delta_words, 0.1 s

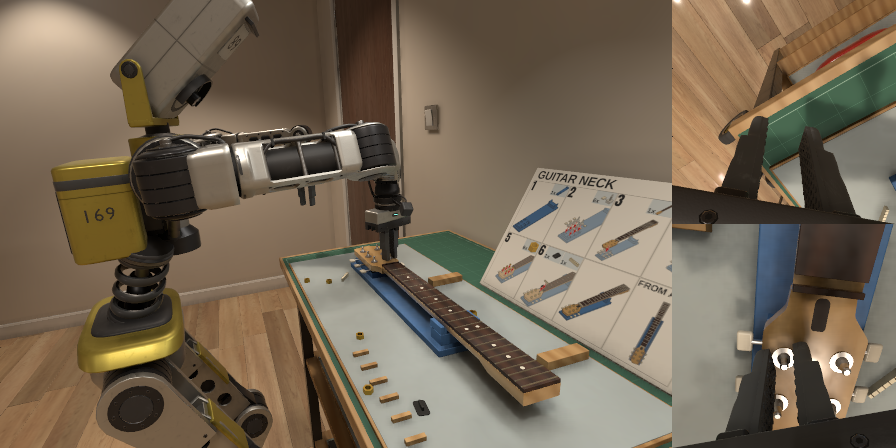R 111 332 915, 0 100 0, -81 0 -59, 15. L -109 238 1205, 0 100 1, 88 0 -48, 25. Base. Camera 402, -2 26 97, 100 8 0

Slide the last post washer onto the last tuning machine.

R down 1 tipaway 0 close 15 L right 0 B500500500
